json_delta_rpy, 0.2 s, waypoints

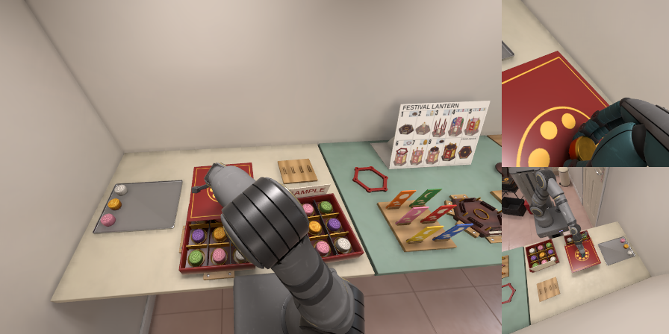R 480 223 123, 0 0 -100, 100 0 0, 17, tips 13 24 104, 20 53 105, 6 52 105. Base. Head -5 48. Camera 19 153 731, 67 -6 -74, -8 -100 0

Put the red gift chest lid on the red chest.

{"arm": {"position": {"x": -109.6, "y": 8.8, "z": -10.0}, "rotation": {"roll": 0.1, "pitch": 0.4, "yaw": 0.3}, "grip": 0.02, "thumb": {"thumb_x": 1.1, "thumb_y": 10.5, "thumb_z": -2.7}, "index": {"index_x": -1.0, "index_y": -6.2, "index_z": -1.7}, "middle": {"middle_x": -0.2, "middle_y": -3.1, "middle_z": -1.6}}, "base": {"forward": 0.0, "left": -0.6, "turn_left": 0.0}, "head": {"pan": -0.1, "tilt": 0.0}}
